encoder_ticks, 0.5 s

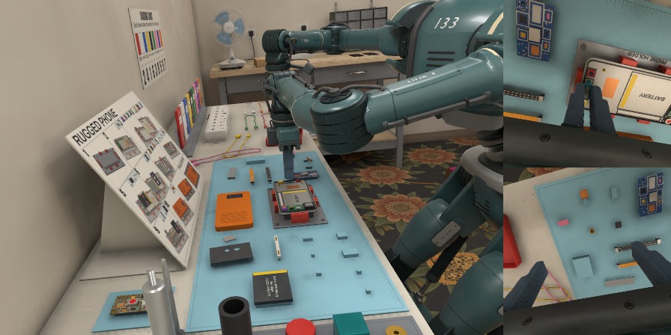R joints 89 66 -84 116 -88 95 -130, 401 -286 133, 0 0 -100, 0 100 0, 110. L joints 76 2 -85 85 76 -94 83, 410 -76 51, 0 0 -100, 0 100 0, 8. Torso joints 305. Base. Camera 497 817 408, 0 -94 -35, -100 3 -9
3059,2797,1093,3370,1044,3126,573,110,2915,2067,1085,3021,2908,978,2988,8,305,0,0,2048

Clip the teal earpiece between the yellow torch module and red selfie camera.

3059,2798,1093,3370,1044,3125,573,110,2909,2072,1083,3025,2904,984,2987,8,305,0,0,2048
